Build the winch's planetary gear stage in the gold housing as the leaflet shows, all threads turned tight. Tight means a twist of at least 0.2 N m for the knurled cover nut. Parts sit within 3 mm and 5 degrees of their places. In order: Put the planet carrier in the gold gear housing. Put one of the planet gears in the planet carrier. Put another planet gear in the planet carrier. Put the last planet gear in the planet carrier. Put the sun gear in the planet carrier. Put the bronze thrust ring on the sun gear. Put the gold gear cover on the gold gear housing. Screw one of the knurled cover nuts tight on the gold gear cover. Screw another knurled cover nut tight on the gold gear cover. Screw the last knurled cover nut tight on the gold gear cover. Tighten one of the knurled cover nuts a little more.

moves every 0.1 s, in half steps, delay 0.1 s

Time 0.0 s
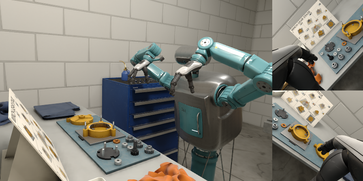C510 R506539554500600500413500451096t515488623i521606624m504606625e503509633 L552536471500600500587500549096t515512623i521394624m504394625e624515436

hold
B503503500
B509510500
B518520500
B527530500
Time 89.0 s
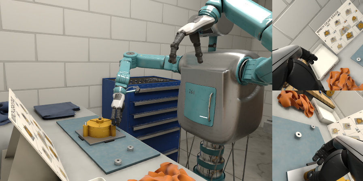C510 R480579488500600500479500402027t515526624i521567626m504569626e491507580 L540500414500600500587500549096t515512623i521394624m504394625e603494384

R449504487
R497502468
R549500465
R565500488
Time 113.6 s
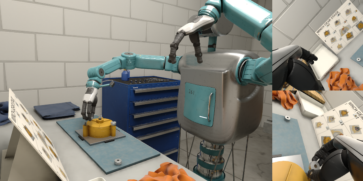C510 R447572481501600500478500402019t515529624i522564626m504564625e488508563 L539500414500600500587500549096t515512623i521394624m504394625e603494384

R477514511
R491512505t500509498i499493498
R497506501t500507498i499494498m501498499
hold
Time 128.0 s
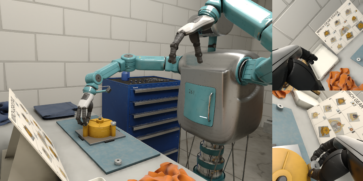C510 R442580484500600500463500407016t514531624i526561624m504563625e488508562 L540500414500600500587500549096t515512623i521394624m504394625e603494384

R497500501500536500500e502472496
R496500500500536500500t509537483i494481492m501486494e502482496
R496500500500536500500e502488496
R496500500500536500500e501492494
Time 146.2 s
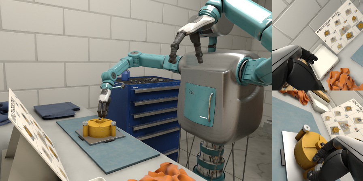C510 R459579515500600499479499402027t516527624i521567625m505572626e498506596 L540500414500600500587500549096t515512623i521394624m504394625e603494384

R450502484i500498500
R498500466i500495500
R549498465e500476496
R567498489
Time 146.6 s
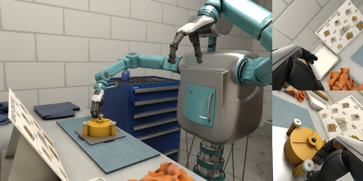C510 R452580513500600500478500402028t512524625i521567626m504567625e495508591 L539500414500600500587500549096t515512623i521394624m504394625e603494384

R554500516
R505500533t504506499
R446500535t501501500
R441502517
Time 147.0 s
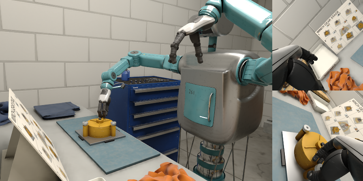C510 R459579515500600499479499402027t515527624i521567626m504572626e498506596 L540500414500600500587500549096t515512623i521394624m504394625e603494384

R484504492
R515504483i499495499
R515500487i499496499
R504500495
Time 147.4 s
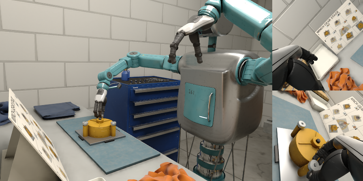C510 R456580515500600500478500402026t515526625i521567626m504567625e496507594 L539500414500600500587500549096t515512623i521394624m504394625e603494384

Ri500500499
Ri500501500
Rt500504500i500498500m500497500
Rt500506500i500497501m500495500
Rt500502499i500496500m500495500
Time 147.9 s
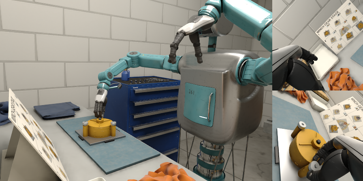C510 R456580514500600500478500402025t515527625i521567625m504567625e496507594 L539500414500600500587500549096t515512623i521394624m504394625e603494384

Rt500501499i500495500m500495500
Rt500510498i500495499m500498499
Rt502526492i499487495m500494497
Rt504538484i499479491m500490495
Rt505540481i499477489m501488494
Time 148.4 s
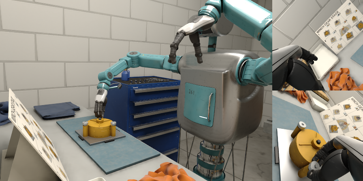C510 R456580514500600500478500402019t515529625i521563626m504563625e496507594 L539500414500600500587500549096t515512623i521394624m504394625e603494384

R499498497500502500500i499476490m501487494
R499500497500514500500t505538482
R499500497500528500500i495478490e504492506
R498498499500534500500i493483492m501486494
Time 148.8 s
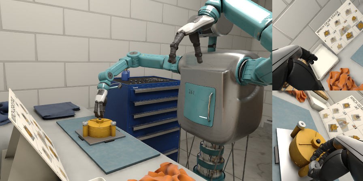C510 R456580514500600500475500403014t515531624i527558624m504563625e497506594 L539500414500600500587500549096t515512623i521394624m504394625e603494384

R496500500500536500500e505498509
R493500501502536501500
R493500501500536500500
R495500502500536500500
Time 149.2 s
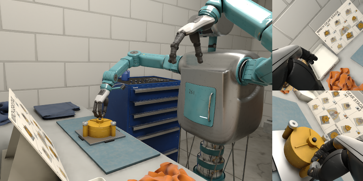C510 R456580514501600500452500412015t517531624i523560624m504564625e497506595 L540500414500600500587500549096t515512623i521394624m504394625e603494384

R495500502502536501500
R494500504502536501500
R494500504499538502500
R494500504499538502500
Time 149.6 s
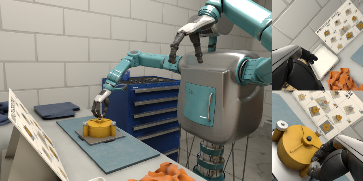C510 R456580514501600500432501427015t517531624i524560624m504564626e497505595 L540500414500600500587500549096t515512623i521394624m504394625e603494384

R493500506500536500500i496480491m500484492
R493500506502528501500
R492498507502520501500
R491498509502516501500
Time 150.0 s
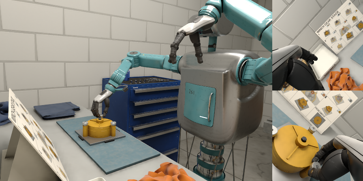C510 R456580513500600499417500444016t515531624i520560624m503564625e496507593 L540500414500600500587500549096t515512623i521394624m504394625e603494384

R490498511502514501500
R490498511502514501500
R492498512502516501500
R492498512501516503500
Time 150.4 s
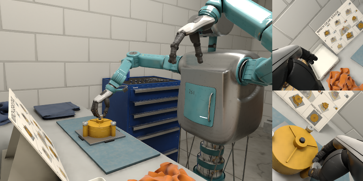C510 R456580513501600499413500451016t514531624i519560624m503564625e496507592 L540500414500600500587500549096t515512623i521394624m504394625e603494384

R499500502500498500500
hold
hold
hold
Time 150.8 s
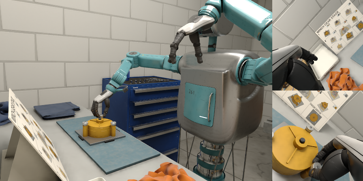C510 R456580513501600499412500452016t513532624i518560624m503565625e496507592 L539500414500600500587500549096t515512623i521394624m504394625e603494384

hold
R497498505t505527490i501486495m502488495
R497496505t501508498i501496499m501496499
Rt500499500i500501500m500501500
R498494504t500499500i499501500
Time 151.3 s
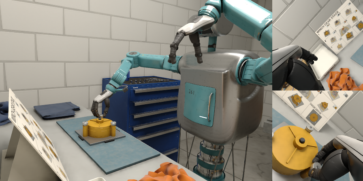C510 R456580513501600499412500452017t514531624i519561625m503565625e496507592 L539500414500600500587500549096t515512623i521394624m504394625e603494384

R498486504t500499500i499501500m499501500
R498478504t500498499i499501499m500502499
R497462505500500500500t500493499i499505499m500506499
R493446510500498500500t501489500i501512500m501510500
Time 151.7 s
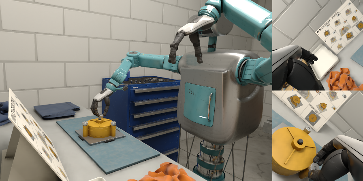C510 R456577513501600499412500453022t514528624i518564625m502567625e496506593 L539500414500600500587500549096t515512623i521394624m504394625e603494384

R476440533500494500500i502510501m501507500
R458444558502490501500m501503501
R445456576502488501500t501499500i502502500m501500500e530490549
R442466581500486500500i501501500
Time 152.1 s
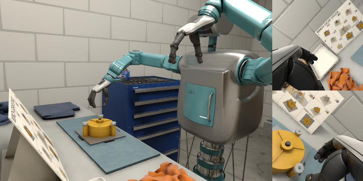C510 R451566520500600499414500449042t514518624i520574625m504576625e500504599 L540500414500600500587500549096t515512623i521394624m504394625e603494384

R448474575500488500500
R454480565502490501500
R465484548502492501500
R476490533
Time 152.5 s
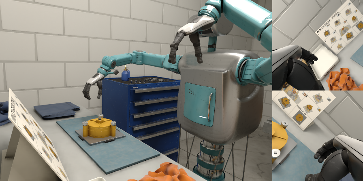C510 R441560536500600500419500442042t515518624i521575625m504575625e505504607 L539500414500600500587500549096t515512623i521394624m504394625e603494384

R488494516
hold
R500500500
hold
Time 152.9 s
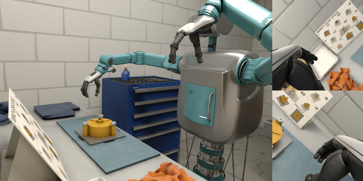C510 R437558540500600500420500440042t515518624i521575625m504575625e506504608 L539500414500600500587500549096t515512623i521394624m504394625e603494384

hold
R504502473500492500500t500504500i500496500m500495500
R506504445500484500500
R507506417500476500500t500504500i500496500e467488452
R511508401500470500500t500507499i500496499m500498499e464482439
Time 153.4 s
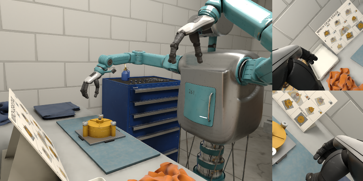C510 R438559533500600500424500434035t515522624i521572625m504571625e503504605 L540500414500600500587500549096t515512623i521394624m504394625e603494384

R512506393500464500500t500501500i500499500m500499500
R510506392500462500500t500504500i500497500m500498500
R510508392499460502500t501510498i500493499m500495499
R510508392499460502500t500498500i500501500m500501500
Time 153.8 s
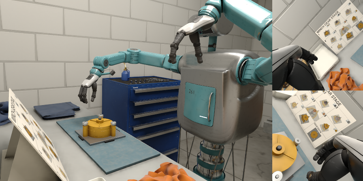C510 R440560510500600501444501417028t515526624i521568625m504569625e495501590 L540500414500600500587500549096t515512623i521394624m504394625e603494384

R511512395500462500500
R511520399498464499500m500503501
R508538420498468499500t500497501e486528421
R505554447499476502500
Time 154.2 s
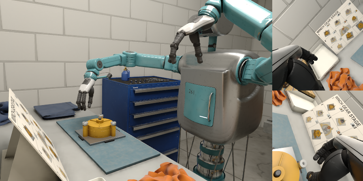C510 R442564488501600500469500405031t515524624i521570625m504570625e489506571 L540500414500600500587500549096t515512623i521394624m504394625e603494384

R503556475499486502500
R501546494500492500500
R500536500
R500532500
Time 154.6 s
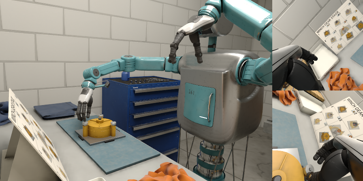C510 R443575483500600500479501402032t515523624i521570625m504570625e488513562 L540500414500600500587500549096t515512623i521394624m504394625e603494384

R499526502
R499518502
R500512500
R501506498
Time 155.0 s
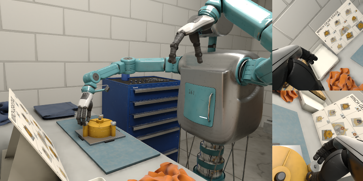C510 R442579484500600500479501402032t515523624i521570625m504570625e488516562 L539500414500600500587500549096t515512623i521394624m504394625e603494384

R500502500
hold
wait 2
R498500499499500502500
hold
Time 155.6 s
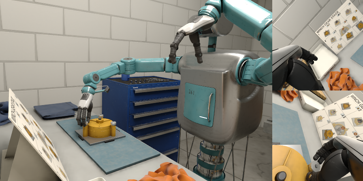C510 R442580484500600500479500402032t515523624i521570625m504570625e488516562 L539500414500600500587500549096t515512623i521394624m504394625e603494384

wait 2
Rt500506500i500497501m500495500
hold
Rt500506500i500495500m500495500
Rt500500499i500493500m500495500
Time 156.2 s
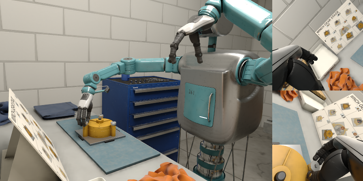C510 R442580484499600500479500402026t515527625i521568626m504567625e488516562 L539500414500600500587500549096t515512623i521394624m504394625e603494384

Rt500499500i500493500m500495500
Ri500499500m500494500
Rt501515496i500491497m500497498
Rt503530489i499483493m500493496
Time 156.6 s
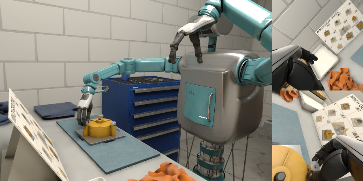C510 R442580483499600500479500402022t515526625i521564626m504562626e488516562 L539500414500600500587500549096t515512623i521394624m504394625e603494384

Rt503532488i499481492m500492495
Rt503527490i499483493m500492496
R500498500498508499500
R499496502498522499500t504528490
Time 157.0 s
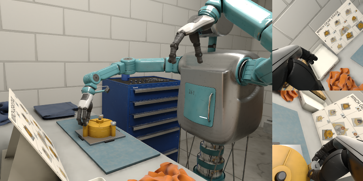C510 R442580484500600500478500402018t515529624i521562625m503562625e488516562 L540500414500600500587500549096t515512623i521394624m504394625e603494384

R499496502500532500500t504528489i499483493
R497496501500536500500t505532487i499480492m501490496e500464504
R497496501500536500500t507534485i499478491m501488495
R497496501500536500500t509536484i498477490m501487494
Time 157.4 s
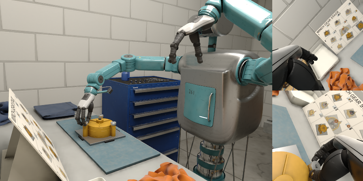C510 R443580484500600500457500410018t511530624i522562625m504564625e488512564 L540500414500600500587500549096t515512623i521394624m504394625e603494384

R495496502500536500500m501486494
R497496501500536500500t511535484
R497498503500536500500
R497498503500536500500t514536483e501490494
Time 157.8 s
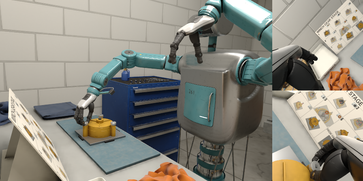C510 R442580483500600499436500423017t508530623i521562625m504563625e488506563 L539500414500600500587500549096t515512623i521394624m504394625e603494384

R496498505502532501500
R496498505502524501500t514536483
R495498506502518501500
R495498506502514501500
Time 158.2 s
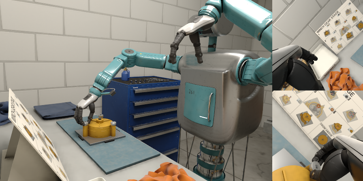C510 R443580483500600499423499436017t510530623i521562625m504564625e489504561 L540500414500600500587500549096t515512623i521394624m504394625e603494384

R495498506500514500500
R495498506500514500500t514536483
R495498506503514499500
R500500500500498500500
